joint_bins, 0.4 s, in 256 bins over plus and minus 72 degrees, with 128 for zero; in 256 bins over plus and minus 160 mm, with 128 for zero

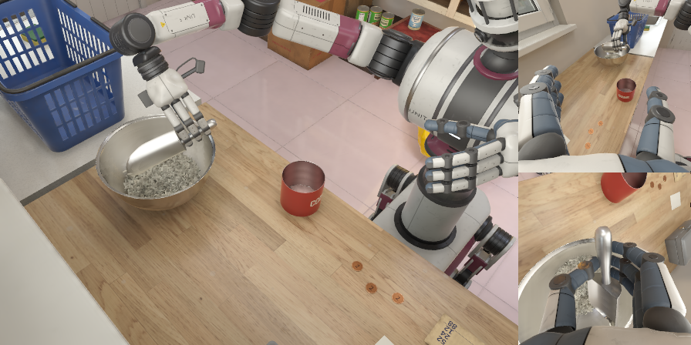R joints 131 55 67 57 139 102 117, 600 -402 160, -11 57 -81, 38 78 50, 9, tips 0 -14 144, 23 16 146, 0 12 147, -23 12 146. L joints 144 62 89 142 84 32 -54, 440 35 318, 50 -82 -29, -87 -47 -19, 126, tips 0 76 145, 23 -74 147, 0 -74 147, -23 -74 147. Torso joints 143. Camera 981 172 800, -47 -46 -75, -71 70 1

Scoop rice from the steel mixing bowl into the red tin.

137 132 125 141 109 129 114 0 128 128 128 128 128 128 128 128 128 128 128 128 128 128 128 128 128 128 128 255 128 128 128 128 128 128 128 128 128 128 128 128 128
